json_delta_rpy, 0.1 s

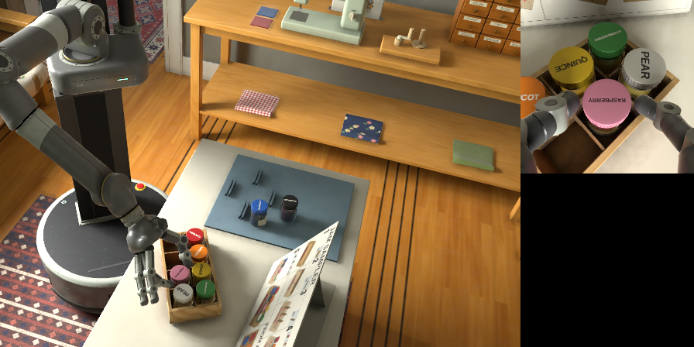R 737 108 865, 61 45 -65, 60 -80 0, 57, tips 0 -41 175, 30 112 167, 0 39 178, -30 110 168. Base. Camera 1603 -92 2087, -65 31 -69, 35 93 8

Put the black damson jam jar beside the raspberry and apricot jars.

{"arm": {"position": {"x": 0.1, "y": -0.1, "z": 2.0}, "grip": 0.38, "index": {"index_x": 0.0, "index_y": 1.4, "index_z": -1.2}, "ring": {"ring_x": 0.0, "ring_y": 1.6, "ring_z": -1.7}}}
